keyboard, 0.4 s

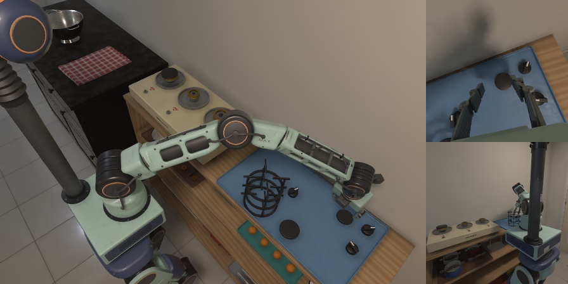R 471 899 487, 28 93 22, 59 1 -81, 71. Base. Camera 980, 1 76 65, 100 -1 0

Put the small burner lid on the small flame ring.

> d11 f5 s9
